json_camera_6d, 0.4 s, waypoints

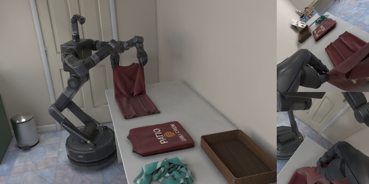R -199 -193 2091, 8 95 30, -18 -28 94, 0, tips 14 37 124, 23 50 126, 2 49 126, -12 47 121, -27 88 110. L 19 -220 2124, 8 95 30, -19 -28 94, 0, tips 15 -37 125, 23 -51 126, 4 -52 126, -12 -47 122, -27 -49 109. Base. Camera 1667, -7 -92 -38
{"right": {"position": [-0.199, -0.193, 2.091], "rotation": [-0.981, 0.126, -0.149, -0.179, -0.279, 0.944], "gripper": 0.000, "thumb": [0.014, 0.037, 0.124], "index": [0.023, 0.050, 0.126], "middle": [0.002, 0.049, 0.126], "ring": [-0.012, 0.047, 0.121], "little": [-0.027, 0.088, 0.110]}, "left": {"position": [0.019, -0.220, 2.124], "rotation": [-0.979, 0.129, -0.156, -0.187, -0.281, 0.941], "gripper": 0.000, "thumb": [0.015, -0.037, 0.125], "index": [0.023, -0.051, 0.126], "middle": [0.004, -0.052, 0.126], "ring": [-0.012, -0.047, 0.122], "little": [-0.027, -0.049, 0.109]}, "base": [0.000, 0.000, 0.000]}

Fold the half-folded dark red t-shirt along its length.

{"right": {"position": [-0.196, -0.202, 2.111], "rotation": [-0.982, 0.125, -0.141, -0.172, -0.287, 0.942], "gripper": 0.000, "thumb": [0.019, 0.069, 0.109], "index": [0.019, 0.032, 0.116], "middle": [0.005, 0.039, 0.121], "ring": [-0.012, 0.047, 0.122], "little": [-0.027, 0.089, 0.110]}, "left": {"position": [0.022, -0.229, 2.142], "rotation": [-0.981, 0.125, -0.148, -0.179, -0.283, 0.942], "gripper": 0.000, "thumb": [0.019, -0.070, 0.108], "index": [0.019, -0.031, 0.117], "middle": [0.005, -0.041, 0.121], "ring": [-0.012, -0.048, 0.122], "little": [-0.027, -0.049, 0.109]}, "base": [0.001, -0.021, 0.002]}
